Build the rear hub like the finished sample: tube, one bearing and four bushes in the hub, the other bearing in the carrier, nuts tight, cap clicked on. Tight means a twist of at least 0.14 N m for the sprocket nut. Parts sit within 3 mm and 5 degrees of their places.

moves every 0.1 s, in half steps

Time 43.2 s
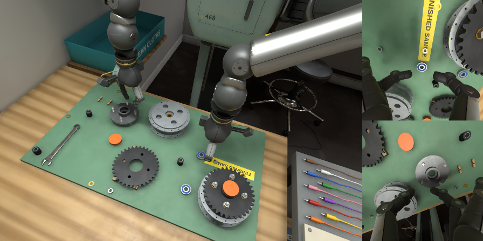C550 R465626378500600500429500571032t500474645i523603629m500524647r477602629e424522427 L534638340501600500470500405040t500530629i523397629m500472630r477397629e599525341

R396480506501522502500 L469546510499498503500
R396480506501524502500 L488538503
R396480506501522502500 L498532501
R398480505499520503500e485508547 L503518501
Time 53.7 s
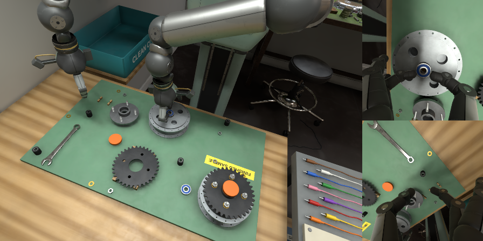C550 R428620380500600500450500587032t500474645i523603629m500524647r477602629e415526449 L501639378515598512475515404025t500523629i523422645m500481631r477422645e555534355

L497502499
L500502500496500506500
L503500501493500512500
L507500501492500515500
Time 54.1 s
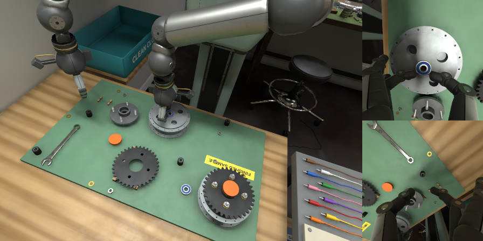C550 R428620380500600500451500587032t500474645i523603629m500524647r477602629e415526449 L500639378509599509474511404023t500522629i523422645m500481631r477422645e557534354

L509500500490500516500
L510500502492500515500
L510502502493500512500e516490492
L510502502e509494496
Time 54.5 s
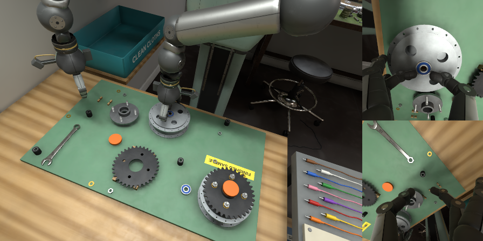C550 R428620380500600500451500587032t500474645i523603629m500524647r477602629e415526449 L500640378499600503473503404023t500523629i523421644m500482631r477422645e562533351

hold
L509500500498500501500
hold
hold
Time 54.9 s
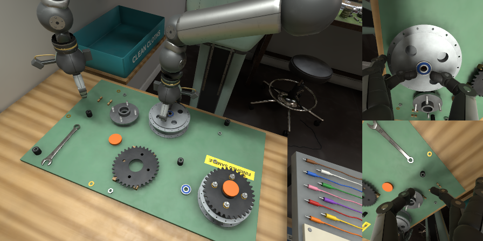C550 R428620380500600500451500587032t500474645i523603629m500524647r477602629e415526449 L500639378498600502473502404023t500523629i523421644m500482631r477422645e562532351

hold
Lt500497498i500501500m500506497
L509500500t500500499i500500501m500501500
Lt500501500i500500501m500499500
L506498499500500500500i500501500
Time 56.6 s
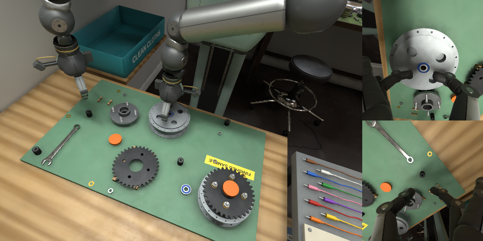C550 R428623380500600500448500586032t500474645i523603629m500524647r477602629e415527448 L502636377498600502473502404038t500529629i523398630m500474631r477406636e564530350

R503554501499494498500e490536489 L564476458
R503562501e488544490 L580478445
R503558501498498501500e492540488 L585478445499500498500r500496497
R504546503e495534489 L588478444r500496496
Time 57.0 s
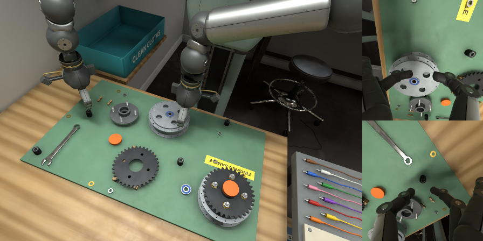C550 R428635380500600500446500584032t500474645i523603629m500524647r477602629e413535446 L517632367499600502473501404038t500529629i523398630m500474631r477401633e581525344

R504532503e497526493 L587478445r500496496
R502516504 L586478445
L582478445
L586478443499500498500e585482501
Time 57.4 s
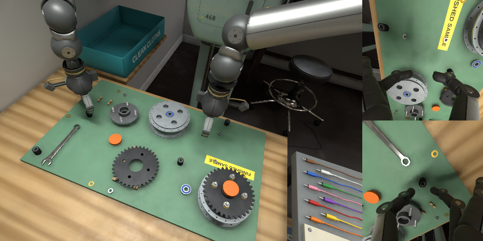C550 R428640381500600500446500584032t500474645i523603629m500524647r477602629e412538446 L535627354499600502473501404038t500529629i523398630m500474631r477398629e601522342

L586478443e583484506
L585480445e583488511
L584480444
L580478445497500499500
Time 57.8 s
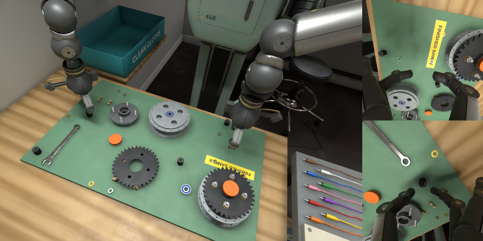C550 R428640381500600500446500584032t500474645i523603629m500524647r477602629e412538446 L553623342499600501473501404038t500529629i523398630m500474631r477398629e621519344

L577480449
L558486463
L537490475
L517496489
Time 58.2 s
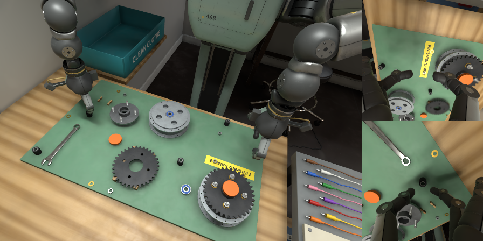C550 R428640381500600500446500584032t500474645i523603629m500524647r477602629e412538446 L566620333500600501473500404038t500529629i523398630m500474631r477398629e633519347

R500500500
L501498502
hold
hold
Lt500505506m500494505
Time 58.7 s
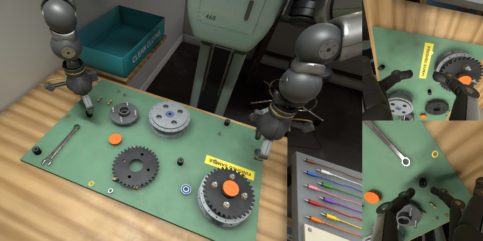C550 R428640380500600500446500584032t500474645i523603629m500524647r477602629e412538446 L566620332500600500473500404038t500529629i523398630m500474631r477398629e633519347

Lt500517514m500480514
Lt500534517m500464516
Lt500539510m500461509
Lt500528503
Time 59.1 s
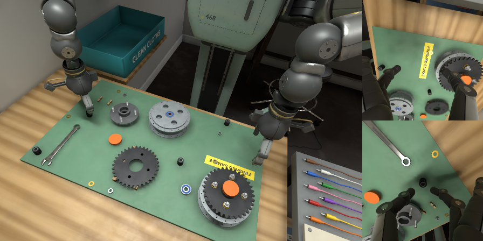C550 R428640380500600500446500584032t500474645i523603629m500524647r477602629e412538446 L566620332500600500473500404102t500558647i523398630m500438648r477398629e633519347

Lt500518499m500488499
Lt500508498
hold
Lt500499499m500502500
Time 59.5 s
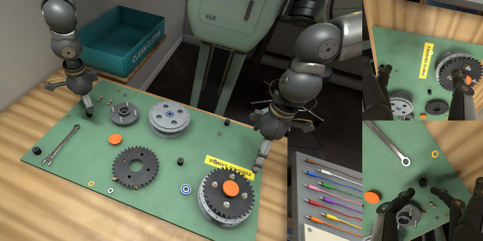C550 R428640380500600500446500584032t500474645i523603629m500524647r477602629e412538446 L566620332500600500473500404126t500575645i523398630m500426647r477398629e633519347

R498504501 Lt500496500m500505500
R496512500 Lt500492500m500508500
R496522500e499518489 Lt500490500m500509500
R498526501t500501500m500498500e497530490 Lt500489500m500510500
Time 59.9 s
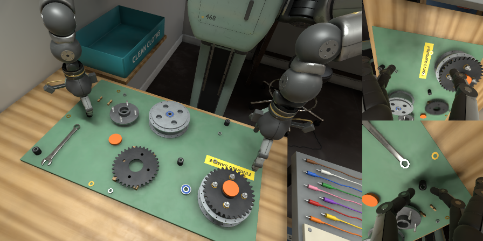C550 R427643380500600500446500584032t500474645i523603629m500524647r477602629e412540445 L566620332500600500473500404115t500567645i523398630m500435647r477398629e633519347

R501522502t500505500m500495500 Lt500491499m500510499
R501516502 Lt500493499m500510499
R503508501500500500500t500505500m500495500 Lt500495500m500510500
Rt500505500m500495500 Lt500494500m500510500
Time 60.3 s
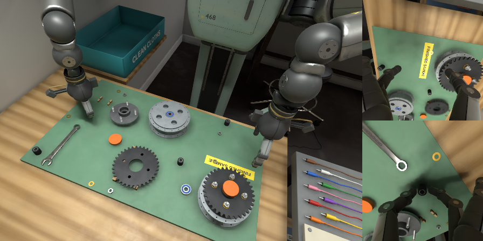C550 R426647380500600500446500584023t500479645i523603629m500519647r477602629e412543444 L566620332500600500473500404093t500558645i523398630m500448646r477398629e633519347

Rt500505500m500495500 Lt500493500m500511500
Rt500505500m500495500 Lt500491500m500512500
Rt500503499m500495498 Lt500491500m500512500
Rt500509496i500495504m500484493r500496503 Lt500491500m500512500
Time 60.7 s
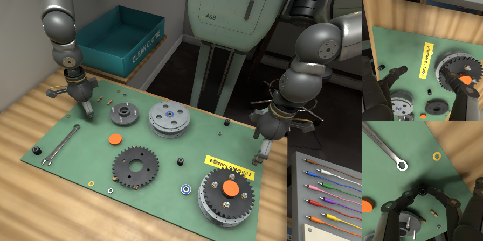C550 R427647380500600500446500584017t500482645i523603629m500516647r477602629e412543444 L566620332500600500473500404071t500550645i523398630m500461647r477398629e633519347

Rt500516493i500494505m500475487r500494505 Lt500492500m500512500
Rt500518492i500494505m500473486r500494505 Lt500492500m500511500
Rt500518492i500494505r500494505 Lt500491500m500505500
Ri500494505m500473487r500494505 Lt500490500m500504500
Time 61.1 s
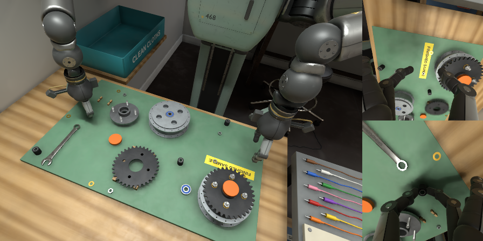C550 R427647380500600500446500584014t500483644i523596634m500515646r477596635e412543444 L566620332500600500473500404050t500541645i523398630m500474647r477398629e633519347

Ri500493505r500493505 Lt500489500
Ri500493504r500493504 Lt500489500m500502500
Ri500493504r500496503 Lt500498499m500504499
Ri500493504r500495503 Lt500493498i500503502m500513496r500503503
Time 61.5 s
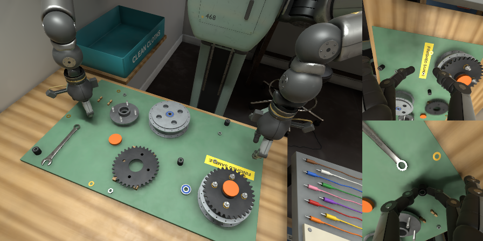C550 R427647380500600500446500584014t500483644i523587640m500515646r477588640e412543444 L566620332500600500473500404037t500531645i523398630m500476646r477398629e633519347

R501496502i500493504r500495503 Lt500497500i500499499m500500501r500499500
R501482502i500493504r500498501 Lt500496500m500496501
R505466502r500498501 Lt500497500i500499499m500501500r500501500
R517444498501506502500 Lt500498500i500499499m500497500r500500499
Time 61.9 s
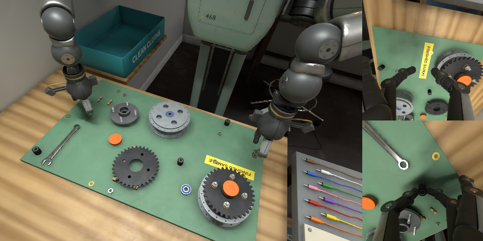C550 R427643380500600500446500584014t500483644i523580644m500514646r477585642e412542445 L566620332500600500473500404031t500527645i523398629m500478646r477399630e633519347

R532434498503512505500 Lr500498498
R564442494504522509500 Lr500498498
R590462489503530512500e523468438
R603480488503534512500e539460415 Lr500497498
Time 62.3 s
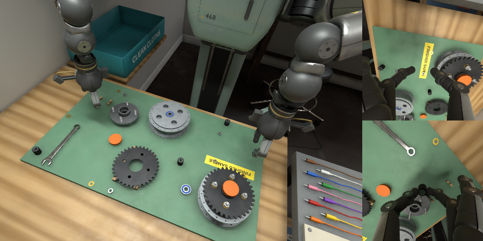C550 R439632378494600502460496591014t500483644i523579645m500514646r477584643e415536438 L566620333500600500473500404032t500526645i523398629m500476646r477402633e633519347

R606492489504538513500r500498501e551458400 Lr500497498
R608496490503538514500e566456393 Lr500496496
R610498489501538515500e578458391 Lr500498498
R607496490501538515500e592460395 Lr500497497
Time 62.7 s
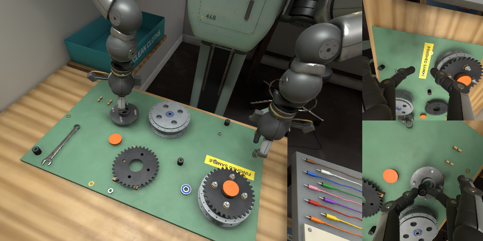C550 R462631375485599507487491599014t500483644i523579645m500514646r477582644e428526416 L566620332500600500473500404032t500526645i523397629m500476646r477400632e633519347

R607496490499538516500e603466401 Lr500497497
R608496490499538516500e614468409 Lr500496496
R604498490498536514500e615478422
R585498492497530512500e595492440
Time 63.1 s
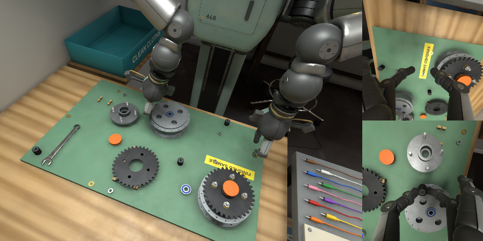C550 R485630373475596512516492598014t500483644i523579645m500514646r477582644e453519397 L566620332500600500473500404032t500526645i523397629m500476646r477400632e633519347

R562502494496522511500e574496460
R533510499498512505500e549496476
R512514501e526498490
R501510502499502498500e509500496
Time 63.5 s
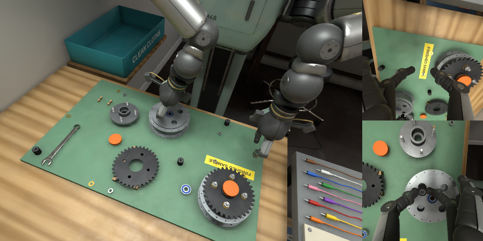C550 R494632372471595513526494596014t500483644i523579645m500514646r477582644e464518391 L566620332500600500473500404032t500526645i523397629m500476646r477400632e633519347

hold
hold
hold
hold
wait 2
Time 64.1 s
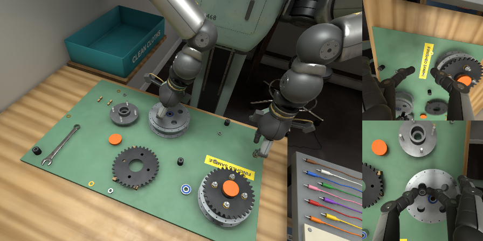C550 R494633371472595513527494596014t500483644i523579645m500514646r477582644e464518390 L566620332500600500473500404032t500526645i523397629m500476646r477400632e633519347

R495498504
hold
hold
hold
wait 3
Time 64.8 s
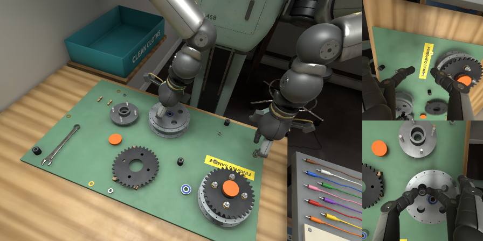C550 R493633372472595513527495596014t500483644i523579645m500514646r477582644e464518391 L566620332500600500473500404032t500526645i523397629m500476646r477400632e633519347

R500502500503502501500
R500506500506502499500
R500508500
R501506502
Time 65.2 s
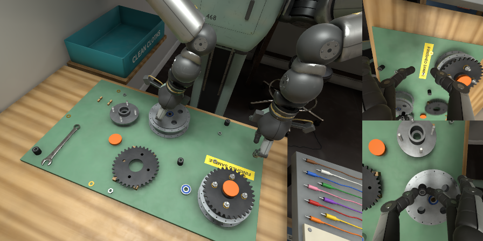C550 R493634371473595516528491596013t500483644i523579645m500514646r477582644e465519390 L566620332500600500473500404032t500526645i523397629m500476646r477400632e633519347

R501504502
R503504501
R503504501
R501502502499500498500
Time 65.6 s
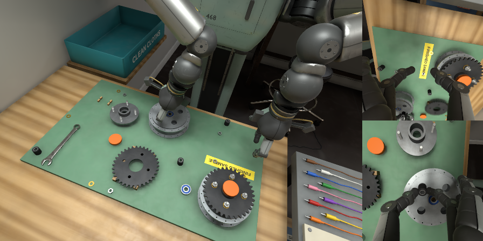C550 R494635371473595516528492596013t500483644i523579645m500515646r477582644e465520389 L566620332500600500473500404032t500526645i523397629m500476646r477400632e633519347

R499502503497500493500
R499500503493500486500
R495500504490500478500
R491500504487500473500
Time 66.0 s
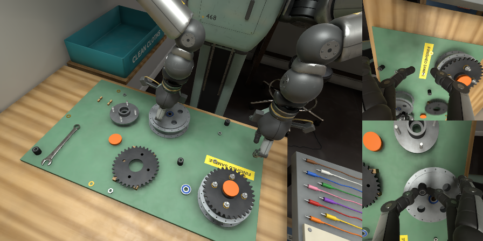C550 R494635371484598511527494596013t500483644i523579645m500515646r477582644e457520393 L566620332500600500473500404032t500526645i523397629m500476646r477400632e633519347

R489500505484500468500
R490500507483500466500
R492500506487500473500
R495502504491500482500
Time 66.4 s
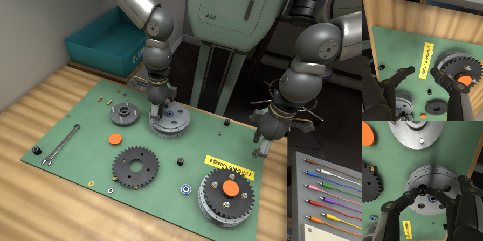C550 R492636372505600500526498597013t500484644i523579645m500515646r477582644e438523406 L566620332500600500473500404032t500526645i523397629m500476646r477400632e633519347

R499502503499500494500
R501500502503500505500
R503500501505500511500
R503500501504500509500
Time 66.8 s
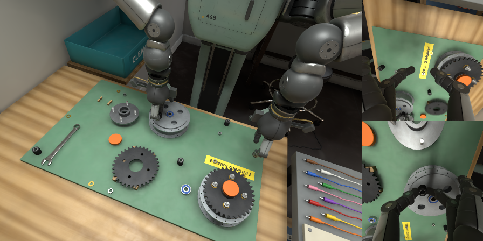C550 R492636372502600502526497597013t500484644i523579645m500515646r477582644e439524405 L566620332500600500473500404032t500526645i523397629m500476646r477400632e633519347

hold
R499498503
hold
hold
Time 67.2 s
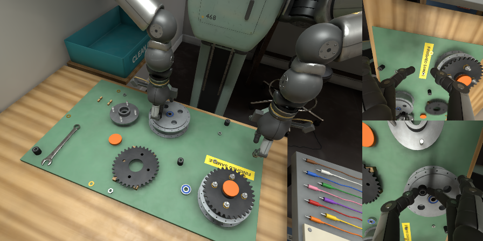C550 R492636372501600503526497597013t500483644i523579645m500515646r477582644e440523404 L566620332500600500473500404032t500526645i523397629m500476646r477400632e633519347

hold
hold
hold
Rt500509497m500486495
R501496502t500501500m500499500
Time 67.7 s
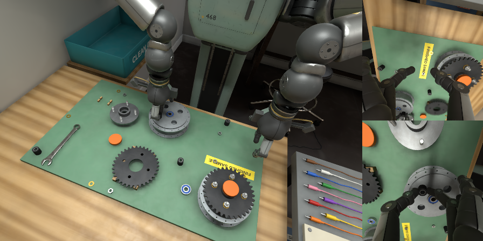C550 R492636372501600503526497597014t500483644i523579645m500515646r477582644e440523404 L566620332500600500473500404032t500526645i523397629m500476646r477400632e633519347

Rt500499500m500501500
hold
Rt500499499m500500499
hold
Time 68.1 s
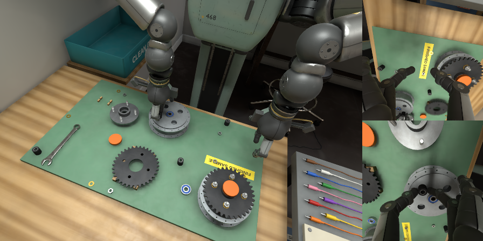C550 R492636372501600503526497597018t500482644i523579645m500517647r477582644e440523404 L566620332500600500473500404032t500526645i523397629m500476646r477400632e633519347

Rt500495500i500502499m500504500r500501499
Rt500493501i500512493m500506500r500511493
Rt500495501i500517489m500505500r500513492
Ri500517489m500502500r500513491
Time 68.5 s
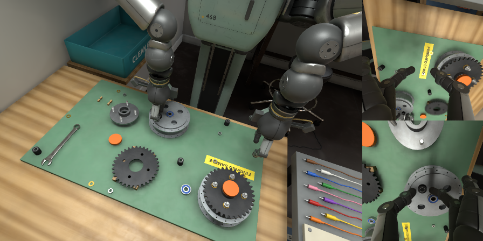C550 R492636372501600503526497597028t500477645i523588640m500522646r477590639e440523404 L566620332500600500473500404032t500526645i523397629m500476646r477400632e633519347

Ri500512491r500511492
Ri500507494r500508493
R499496503t500498500i500503497m500501500
R496486502r500502498
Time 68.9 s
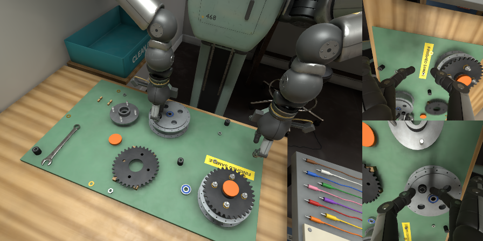C550 R492636372501600503526497597029t500476645i523598634m500523646r477599632e440523404 L566620332500600500473500404032t500526645i523397629m500476646r477400632e633519347

R490474498r500504496
R460480486500496500500m500501500r500504496e488484521
R428494475500492500500e470504530
R408502467498492501500r500504496e457526534
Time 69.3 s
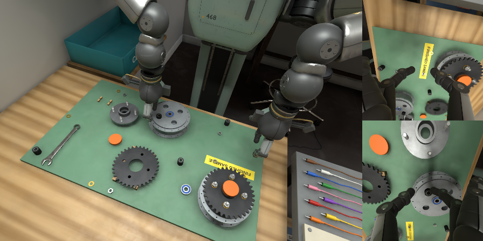C550 R484632369501600503523497597032t500474645i523598633m500524646r477599633e436521409 L566620332500600500473500404032t500526645i523397629m500476646r477400632e633519347

R401504466498492501500r500504496e455540531
R403504465498490501500e462534527
R406504466498490501500
R405504464498490501500r500504496e479524517
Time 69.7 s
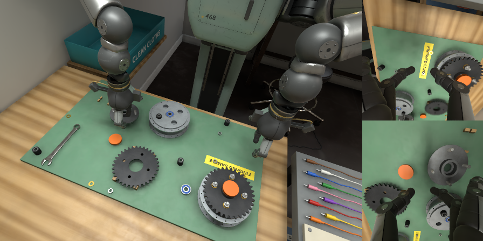C550 R462634361501600502516498599032t500474645i523598633m500524646r477598633e428528416 L566620332500600500473500404032t500526645i523397629m500476646r477400632e633519347

R405502464498490501500e483528511
R404504467498492501500
R403504465498492501500r500504496
R405502464499490503500
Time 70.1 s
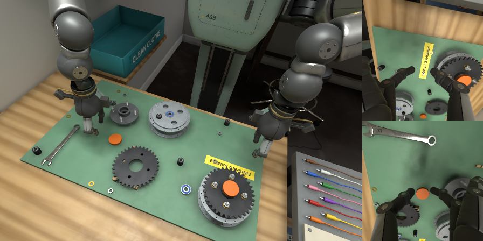C550 R441635353501600502510498599032t500474645i523598633m500524646r477598633e425532418 L566620332500600500473500404032t500526645i523397629m500476646r477400632e633519347

R405502464499490503500e504522485
R406504466498490501500e506530479
R404504467498490501500r500504496e515522471
R404502462496490502500e523524460
